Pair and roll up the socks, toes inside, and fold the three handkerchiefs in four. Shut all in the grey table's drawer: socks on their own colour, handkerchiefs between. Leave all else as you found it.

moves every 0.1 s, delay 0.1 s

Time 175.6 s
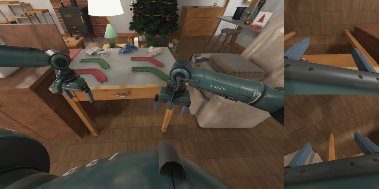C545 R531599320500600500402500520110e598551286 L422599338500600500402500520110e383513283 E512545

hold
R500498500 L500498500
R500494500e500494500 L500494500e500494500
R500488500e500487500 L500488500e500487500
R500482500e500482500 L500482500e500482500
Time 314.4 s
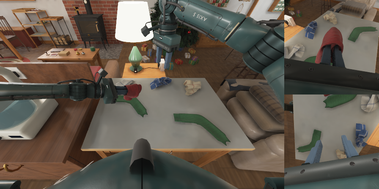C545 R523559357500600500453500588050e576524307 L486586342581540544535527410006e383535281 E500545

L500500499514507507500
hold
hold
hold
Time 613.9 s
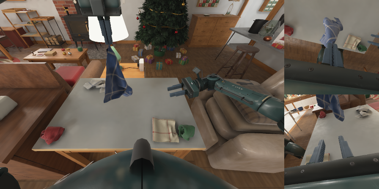C545 R535593348404526492492501600036e612563283 L470534349500600500600500504002e420502298 E500545

R490498496500504501500 L498500501500489500500
R489498496500505500500 L497500501500487500500
R489497495500505500500 L496500501500486500500
R488497494500506501500 L496500501500485500500
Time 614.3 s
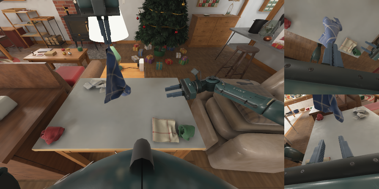C545 R530592346403525499499500600036e614563280 L469534349500600500597500522002e420502297 E500545

R487497494500506501500 L497500501500484500500
R486496494500506501500 L496500502500483500500
R486496494500506501500 L496500502500483500500
R486496494501507501500e505497495 L496499502500482500500
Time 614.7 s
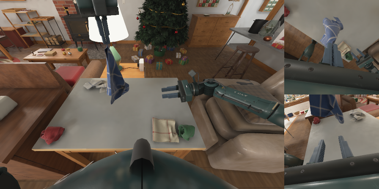C545 R524590343403524508508501600036e617563277 L467534350500600500589500545002e419501297 E500545

R485496494501507501500 L496499501500482500500
R485496494500507501500 L496500501500482500500
R485497493500507501500 L496500502500481500500
R485496493500507502500 L496500502500481500500
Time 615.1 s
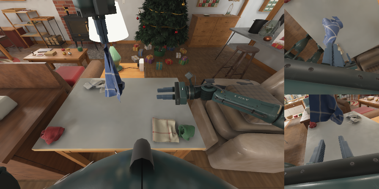C545 R517589340405522520520500598036e619562274 L465534351500600500571500571002e419500296 E500545

R485496493500507502500 L496500502500482500500
R485496494501507501500 L496500501500482500500
R485496494501507501500 L496500501499482500500
R486496494500506501500 L496500501499483500500
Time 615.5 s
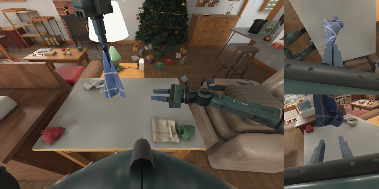C545 R511587337407520530531500595036e619563274 L463534352500600500548500588002e418500296 E500545

R487497494500506501500 L496500502500484500500
R487496495500506501500 L496500502501484500500
R487496495501505501500 L496500501500485500500
R488497495501505500500 L497500501500486500500
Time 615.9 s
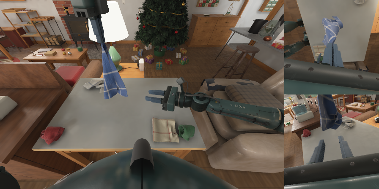C545 R505586335409519537538500593036e618561275 L462534352501600500529500596002e417500295 E500545

R490498495500505500500 L497500501500488500500
R491498496500504501500 L498500501500489500500
R492498496500503501500 L498500501500490500500
R494498497500503500500 L499500501500492500500
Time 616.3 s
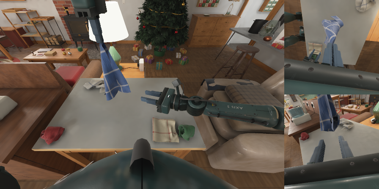C545 R501585333412518543544501590036e617559279 L461534353501600500511500599002e417499295 E500545

R496498498500503500500 L498500500500494500500e501496498
R497500499 L499500500500496500500
hold
R500500500
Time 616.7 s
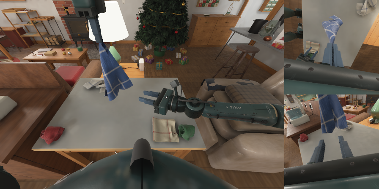C545 R499584332413518546547501588036e616557281 L460534353501600500503500600002e417498294 E500545

hold
hold
hold
hold
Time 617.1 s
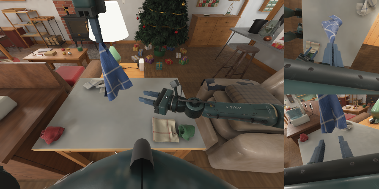C545 R499584332413518546547501588036e615557281 L460534353501600500503500600002e417498294 E500545

hold
hold
hold
hold
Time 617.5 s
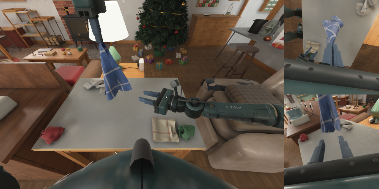C545 R499584332413518546547501588036e616557281 L460534353501600500503500600002e417498294 E500545

hold
hold
hold
hold
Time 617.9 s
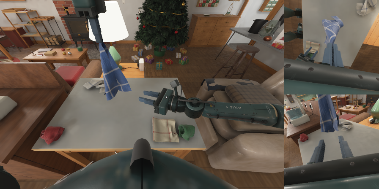C545 R499584332413518546547501588036e616557281 L460534353501600500503500600002e417498294 E500545

hold
hold
hold
hold
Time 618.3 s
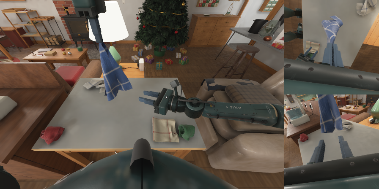C545 R499584332413518546547501588036e616557281 L460534353501600500503500600002e417498294 E500545

hold
hold
hold
R500500501500499500494
R499500507501495500500
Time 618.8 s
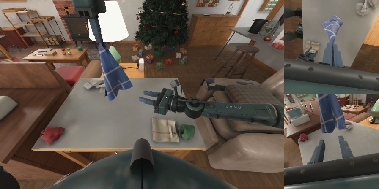C545 R499584332413518546547501588036e616557281 L460534353501600500503500600002e417498294 E500545

R498501514500491500500
R497502520500487500500
R498502524500484500500
R498502525500483500500
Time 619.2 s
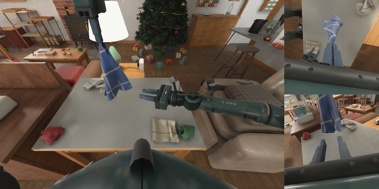C545 R499584338408517535535500594030e613562282 L460534353501600500503500600002e417498294 E500545

R497502525500482500500
R496502524500483500500
R497501521500485500500e471498524
R497501515500488500500e475496520
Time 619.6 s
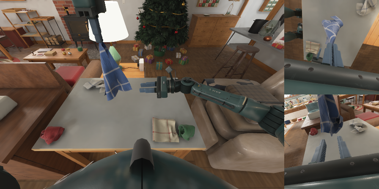C545 R497585349402517510510500600030e602568289 L460534353501600500503500600002e417498294 E500545

R495502510500491499500
R493503504500495499500
R490502501500498500500
R487503499500499500500
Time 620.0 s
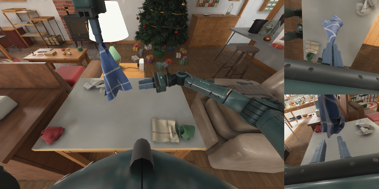C545 R495586353402518496496500600030e593567295 L460534353501600500503500600002e417498294 E500545

R483503499500499500500
R483503499500499500500
R483503499500499500500
R486503499
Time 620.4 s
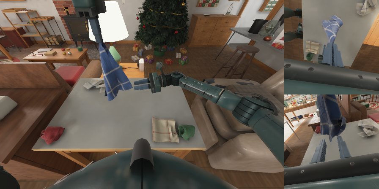C545 R489587353402517494494500600030e588568298 L460534353501600500503500600002e417498294 E500545

R489502499
R494501499
hold
hold
